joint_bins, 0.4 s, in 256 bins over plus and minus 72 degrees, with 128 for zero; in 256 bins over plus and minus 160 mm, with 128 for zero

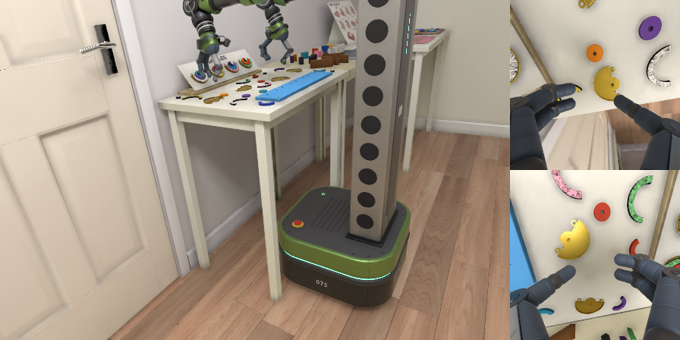R joints -20 -7 91 9 -112 16, 358 -108 873, 18 4 -98, 98 7 18, 51, tips 0 -35 133, 12 33 134, -12 33 134. L joints 0 -1 83 -17 -113 -25, 410 251 873, 11 0 -99, -91 40 -10, 51, tips 0 34 134, 12 -34 136, -12 -34 136. Torso joints 817. Base. Camera -400 1168 1087, 53 -73 -44, -83 -55 -9

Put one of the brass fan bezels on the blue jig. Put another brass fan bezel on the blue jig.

129 133 109 147 141 156 107 128 128 128 128 128 128 128 128 128 136 137 105 140 133 147 108 128 130 127 128 127 126 128 127 126 128 128 128 128
